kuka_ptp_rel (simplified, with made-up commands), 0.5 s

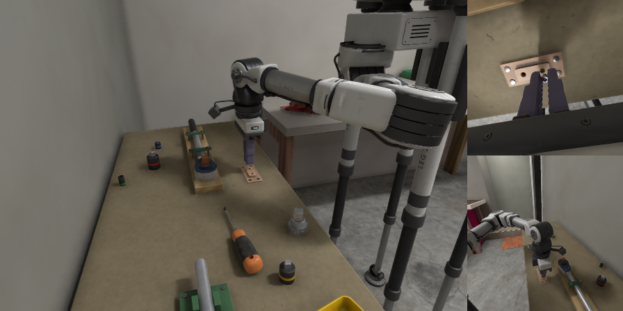R joints -70 93 80 136 81 94 -63, 570 10 40, 0 0 -100, -6 -100 0, 9. Torso joints 583. Camera 799 677 392, -24 -87 -44, -96 29 -4

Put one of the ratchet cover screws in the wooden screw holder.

PTP_REL {A1 -0.42, A2 -0.56, A3 1.28, A4 0.04, A5 1.31, A6 -0.47, A7 0.54}
GRIP(6.3)
